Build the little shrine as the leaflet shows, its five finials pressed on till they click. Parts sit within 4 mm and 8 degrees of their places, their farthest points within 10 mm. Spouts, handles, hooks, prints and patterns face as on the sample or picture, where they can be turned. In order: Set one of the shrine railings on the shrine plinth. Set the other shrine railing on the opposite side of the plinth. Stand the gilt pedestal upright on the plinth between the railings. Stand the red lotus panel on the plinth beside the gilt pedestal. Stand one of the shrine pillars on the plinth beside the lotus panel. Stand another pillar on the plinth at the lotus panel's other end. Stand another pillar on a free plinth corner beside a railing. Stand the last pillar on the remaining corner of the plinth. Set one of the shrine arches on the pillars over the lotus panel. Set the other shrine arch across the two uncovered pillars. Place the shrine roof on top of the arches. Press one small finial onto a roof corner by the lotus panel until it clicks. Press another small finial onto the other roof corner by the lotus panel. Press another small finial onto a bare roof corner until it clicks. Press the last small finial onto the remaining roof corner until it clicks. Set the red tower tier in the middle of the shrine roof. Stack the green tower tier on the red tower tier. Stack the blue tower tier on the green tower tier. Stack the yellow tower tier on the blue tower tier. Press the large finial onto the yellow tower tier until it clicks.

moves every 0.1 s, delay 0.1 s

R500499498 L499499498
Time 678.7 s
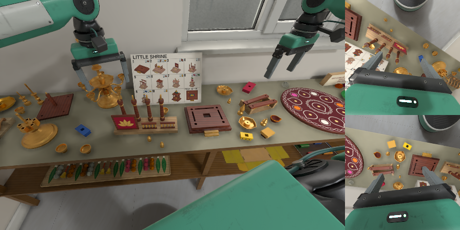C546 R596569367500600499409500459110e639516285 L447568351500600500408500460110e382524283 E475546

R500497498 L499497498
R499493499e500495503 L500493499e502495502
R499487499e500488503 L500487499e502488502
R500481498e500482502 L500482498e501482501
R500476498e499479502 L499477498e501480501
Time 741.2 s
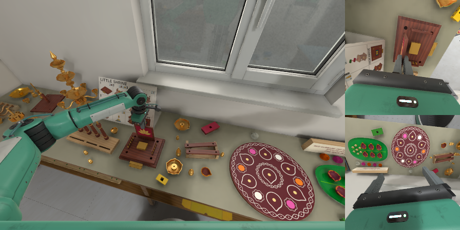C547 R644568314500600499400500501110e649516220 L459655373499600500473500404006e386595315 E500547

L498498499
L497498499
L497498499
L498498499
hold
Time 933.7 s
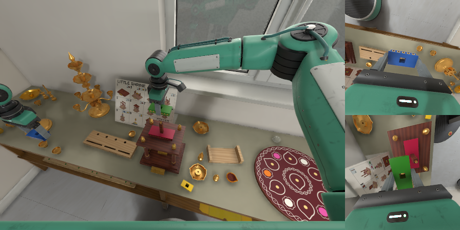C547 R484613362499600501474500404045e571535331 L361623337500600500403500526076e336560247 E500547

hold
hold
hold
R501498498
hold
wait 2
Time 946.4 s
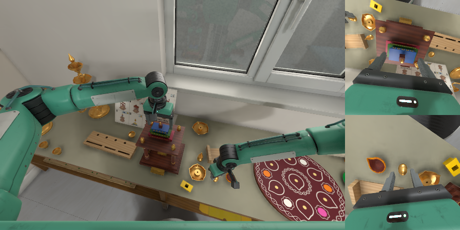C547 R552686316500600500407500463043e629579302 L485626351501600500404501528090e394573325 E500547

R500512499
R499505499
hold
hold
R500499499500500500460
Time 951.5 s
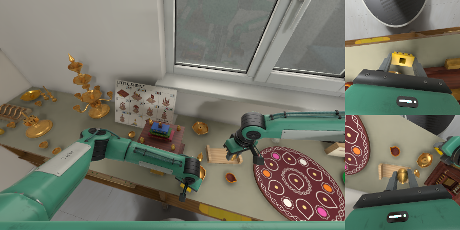C547 R562646322500600500405500470028e643557289 L516692305500600500416500554056e427612319 E500547

hold
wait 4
R504487502500501500500 L500496499
R509473506500502500500 L500493499
R514462509500503500500 L500488499
R516455511500504500500 L499482499e499490506
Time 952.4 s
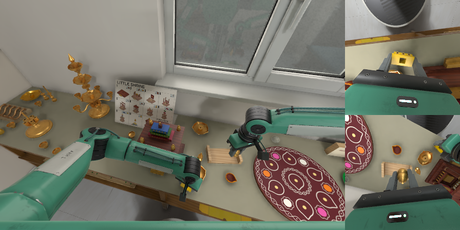C547 R565639324499600500404500472028e645555286 L516690305500600500416500554056e427612319 E500547

R518452512500504500500 L499471500e498485509
R517454511500504500500 L499460500e498481511
R513462509500503500500 L500452501e498478512
R509472506500502499500 L501449505500499500500e500476512
R505485503 L504451513
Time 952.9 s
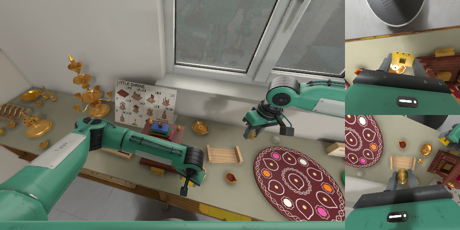C547 R574616330499600500402499478028e649548276 L516670306500600500416500554056e426603324 E500547

R501495501500501500500 L506454521500498500500
L510460530500497500500
L512467537500496500500
L513472541500496500500
L513475543500496500500
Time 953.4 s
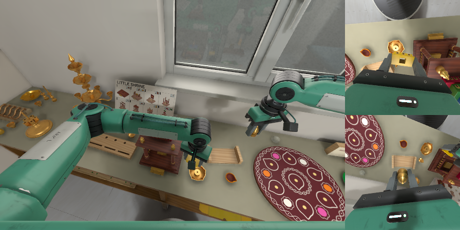C547 R575614331500600500402500480028e650547275 L521648321500600500413500549056e428591329 E500547

L511476544501495500500e513481506
L507475543501495500500e510480506
L495472541500495500500e500481505
L482471536500495500500e488484503
L468472527501495500500e475483502
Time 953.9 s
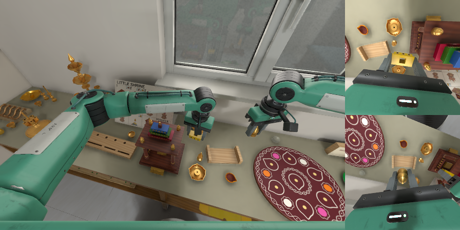C547 R575614331499600500402500480028e649547275 L524635345499600499409500541056e432581332 E500547

L459474518500495500500
L454475513500495500500
L454476511500495500500
L454477511500496500500
L455478510500496500500
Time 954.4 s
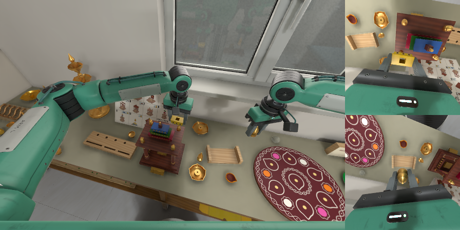C547 R575614331500600500402500480028e650547275 L502621355500600500405500533056e414573332 E500547

L463482508500497501500
L473487505499497501500e482491495
L486492502
L495497500
hold
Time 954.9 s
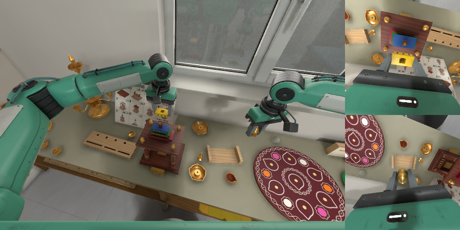C547 R575614331500600500402500480028e650548274 L488614358499600499404499528056e400569328 E500547

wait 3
R498498498
R498498498
hold
hold
L496499489501500499500
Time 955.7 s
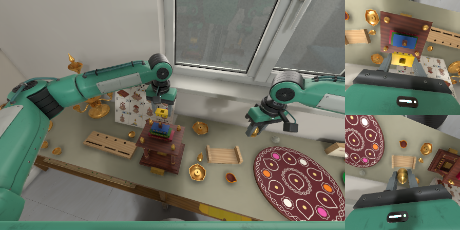C547 R575614331500600500402500480028e650547275 L488615358499600499404499528056e400569328 E500547

L493500480
L492505480
L494510484500500499500
L497513491
L498512497
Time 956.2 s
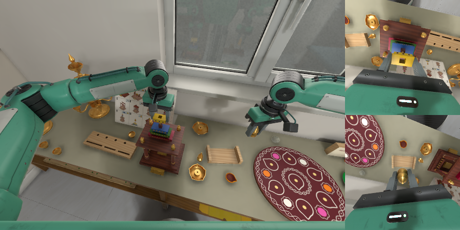C547 R575614331500600500402500480028e650547275 L486617351500600500404500528056e395571326 E500547

L499509499
L499506499
L499505499
L498505499
hold
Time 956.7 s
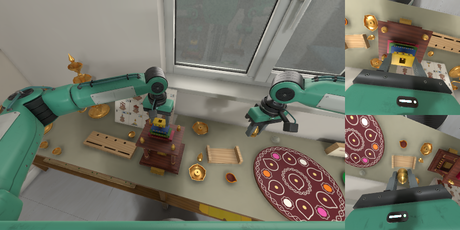C547 R575614331500600500402500480028e650547275 L485622351501600500404501528056e395574325 E500547

hold
hold
L499504498
L499508498
L499509499
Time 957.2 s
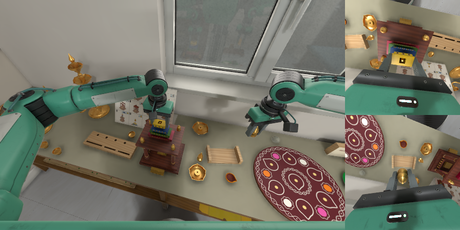C547 R575614331500600500402500480028e650547275 L485624350501600500404501528056e395575325 E500547

L499507499
hold
hold
hold
L499500499500500500514
hold
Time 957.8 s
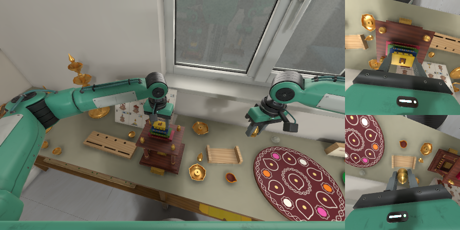C547 R575614331500600500402500480028e650547275 L485626351500600500404500528056e395576325 E500547

hold
L499498499
hold
hold
hold
